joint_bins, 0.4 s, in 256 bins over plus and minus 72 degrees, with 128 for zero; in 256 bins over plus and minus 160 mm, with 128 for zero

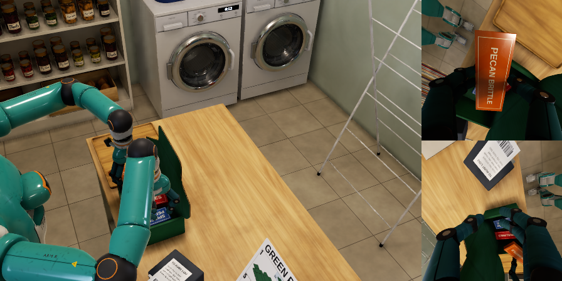R joints 88 63 -52 107 92 -103 -101, 462 -194 1075, 14 -1 -99, -95 28 -13, 25, tips 0 -22 145, 12 21 146, -12 20 146. L joints 86 43 -61 102 88 -98 -75, 435 75 975, -1 0 -100, 87 49 -1, 49, tips 0 33 145, 12 -33 146, -12 -33 146. Torso joints 478. Base. Camera 249 -999 2044, 31 69 -65, 91 -41 0

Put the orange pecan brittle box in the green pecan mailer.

128 128 128 128 128 128 128 52 128 128 128 128 128 128 128 128 128 134 107 123 99 122 132 76 69 128 128 128 128 128 128 128 128 128 128 128 128 128
